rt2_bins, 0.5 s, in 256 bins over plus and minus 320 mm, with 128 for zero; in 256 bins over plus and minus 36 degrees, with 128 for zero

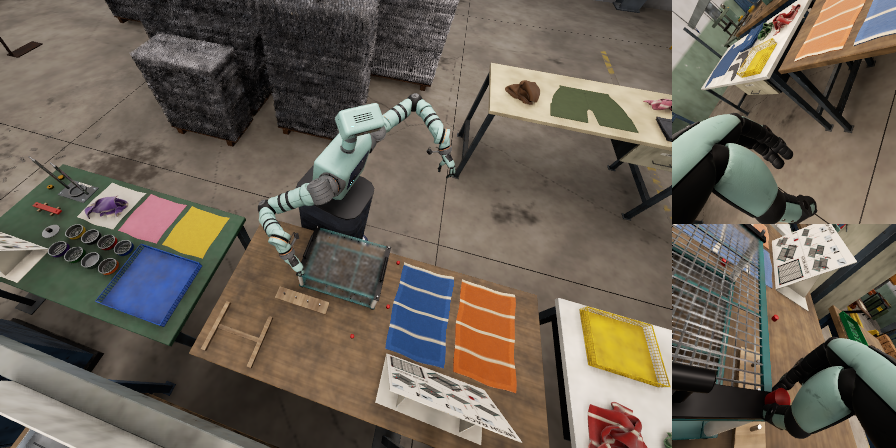R 107 -542 972, 1 0 -100, 93 -38 1, 4, tips 13 28 104, 14 51 106, 5 38 52. L 473 294 1050, 0 0 -100, -96 28 0, 40, tips 13 -13 105, 18 -66 105, 4 -65 105. Base. Camera 462 -874 2125, -25 47 -85, 86 51 2

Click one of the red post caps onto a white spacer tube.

0 128 128 131 128 128 128 224 127 122 129 127 135 130 128 128 128 128 128 128 128 128 128 127 128 128 128 128 128 128 128 128 128 128 128 128
